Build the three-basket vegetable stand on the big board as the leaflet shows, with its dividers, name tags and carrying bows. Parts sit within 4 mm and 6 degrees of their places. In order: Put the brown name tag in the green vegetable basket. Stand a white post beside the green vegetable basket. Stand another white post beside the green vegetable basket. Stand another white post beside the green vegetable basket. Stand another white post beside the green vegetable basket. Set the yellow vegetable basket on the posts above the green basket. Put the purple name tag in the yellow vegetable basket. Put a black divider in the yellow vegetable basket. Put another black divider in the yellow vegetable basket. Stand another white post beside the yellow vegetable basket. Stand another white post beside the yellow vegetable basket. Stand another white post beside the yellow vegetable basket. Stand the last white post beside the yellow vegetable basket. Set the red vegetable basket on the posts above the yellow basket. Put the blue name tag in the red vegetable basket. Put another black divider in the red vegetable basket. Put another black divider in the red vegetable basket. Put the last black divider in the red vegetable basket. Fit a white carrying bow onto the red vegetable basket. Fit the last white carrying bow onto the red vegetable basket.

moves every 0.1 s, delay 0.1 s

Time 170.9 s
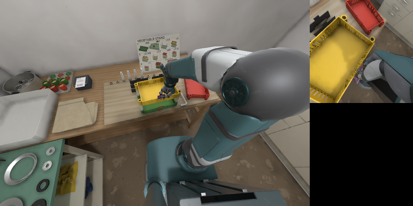C558 R511637351439579496578561515000t520549617i521542564m505543613e539527274 E496558

R500505501m500498499
R500505501m500497498
R499504500499500500500m501496497
R499504500m501496497
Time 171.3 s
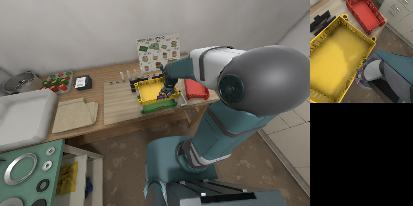C558 R510639351439579496578561515000t520549617i521542564m505542612e538528276 E496558

R500504500498500500500m501496497
R500503500498500499500m500497498
R500503500498500499500
R500504500498500499500
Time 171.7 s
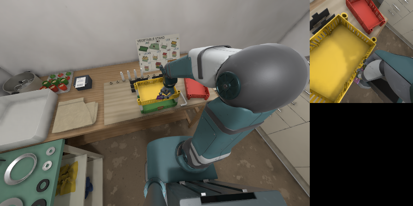C558 R510640351440580494578560514000t520550617i521542564m505541611e538528278 E496558

hold
R499502500499500500500
hold
hold
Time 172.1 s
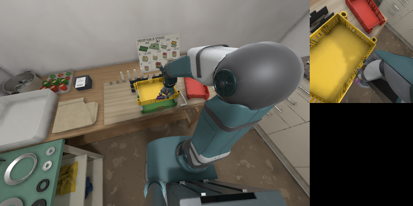C558 R511641351440580493579560513000t520550617i521542564m505540611e538528279 E496558

R499497500
R499493499
R500491499
R501490500
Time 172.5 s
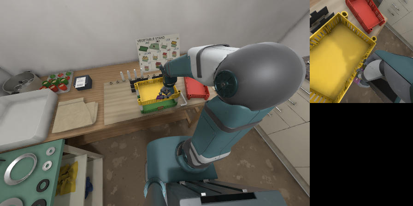C558 R510639351440580492579560513000t520550616i521542564m505540611e538528278 E496558

R500489500
R500489499
R500492500
hold
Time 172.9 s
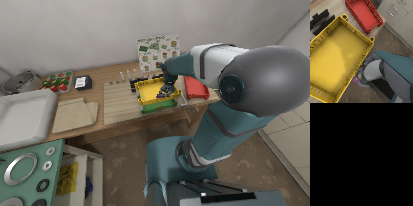C558 R510634351440580492579560513000t520550616i521542564m505540611e539527275 E496558

R500500500
hold
hold
hold
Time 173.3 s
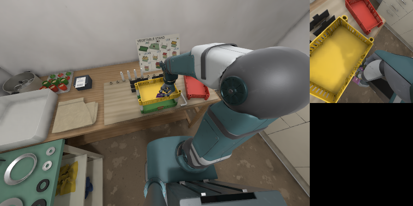C558 R510634351440580492579560513000t520550616i521542564m505540611e539527275 E496558

R503500503499499500500
R506500506497498499500
R507500506497498499500
R505501505497499499500
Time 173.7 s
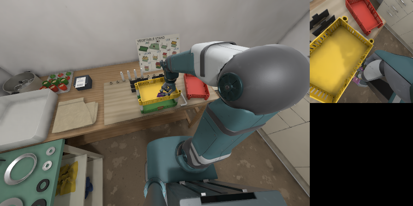C558 R512634352441580489579560512000t520550616i521542564m505540611e539528277 E496558

R503502502
R501504500
R498504499500499500500
R496502499
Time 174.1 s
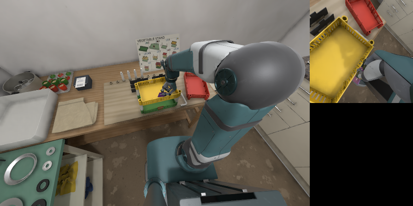C558 R513635353441580487579560512000t520550616i521542564m505540611e538528279 E496558

R497498500500499500500
R499496500
R500497500
hold
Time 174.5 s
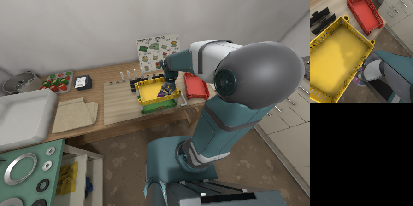C558 R512634353441580486579560513000t520550616i521542564m505540611e538528279 E496558

hold
R501499498502500500500
R501499496503500501500
R502500495504501501500
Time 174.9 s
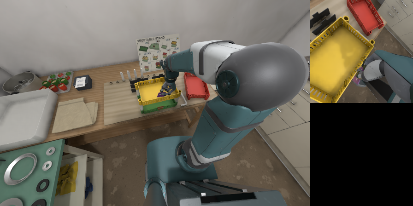C558 R512634352441580488579560514000t520550616i521542564m505540611e539528277 E496558

R502500496504501501500
R502500496503501501500
R502500496503500501500
R501505497
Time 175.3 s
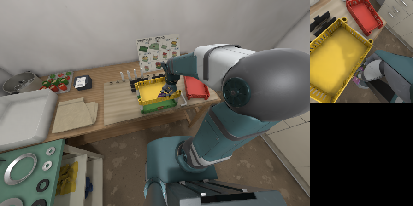C558 R513634351440580493578560516000t520550616i521542564m505540611e539527274 E496558

R500507499
R500506500
hold
hold
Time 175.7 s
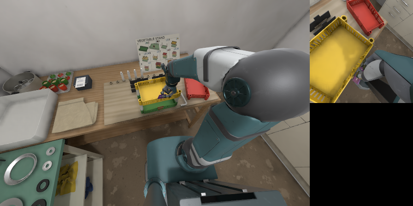C558 R513636350440580493578560517000t520550616i521542564m505540611e539527274 E496558

hold
hold
R503500502499500500500
R506501504498500499500
R504503503
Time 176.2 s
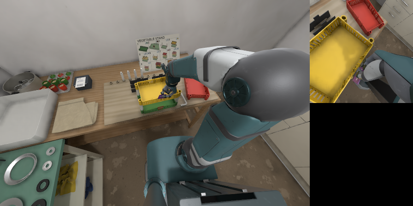C558 R514636350440580493578560517000t520550616i521542564m505540611e539527274 E496558

R500504501
R497504499500499500500
R497503499
R498502499
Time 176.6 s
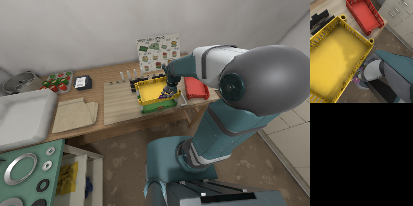C558 R514638351440580491578560516000t520550616i521542564m505540611e539528277 E496558

hold
hold
R500500500
hold
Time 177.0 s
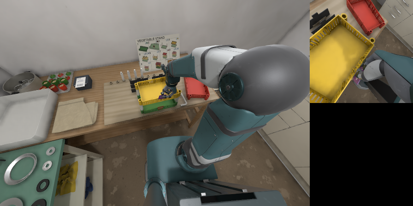C558 R513638351440580491578560516000t521550616i521542564m505540611e539528276 E496558

hold
R499501500
R499501500500499500500
hold
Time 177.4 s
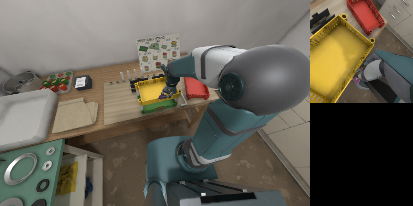C558 R513638351440580491578560516000t521550616i521542564m505540611e539528276 E496558

hold
R500498500
R499497500
R499497501501500500500
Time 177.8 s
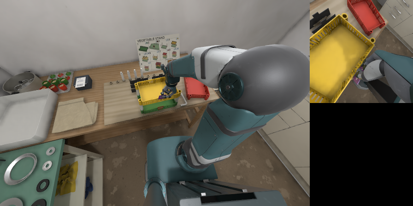C558 R513638351440580491578560517000t521550616i521542564m505540611e539528276 E496558

R498498502
R498499503501500500500
R499500503
R499501502
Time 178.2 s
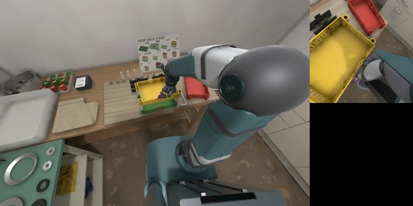C558 R512637351440580492578560518000t521550616i521542564m505540611e539528276 E496558

R500503501
R500504500
R500504500
R501502500
